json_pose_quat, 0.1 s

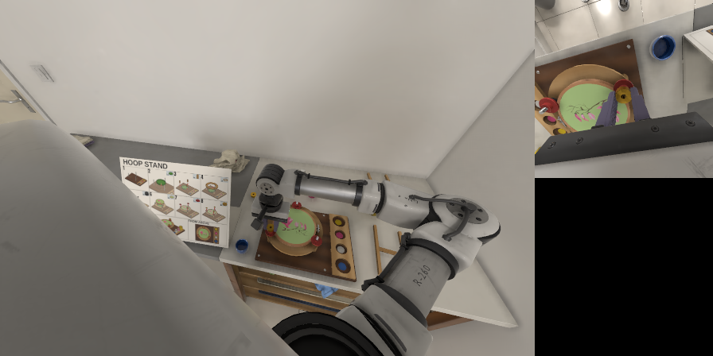R 509 247 107, 1 0 -100, -41 91 -1, 24. Base. Camera 236 51 647, 58 45 -68, 61 -79 0
{"arm": {"position": [0.509, 0.247, 0.107], "rotation": [0.004, -0.209, 0.978, -0.002], "gripper": 0.024}, "base": [0.000, 0.000, 0.000]}

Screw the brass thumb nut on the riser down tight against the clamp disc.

{"arm": {"position": [0.510, 0.247, 0.107], "rotation": [0.006, 0.029, 1.000, -0.002], "gripper": 0.000}}
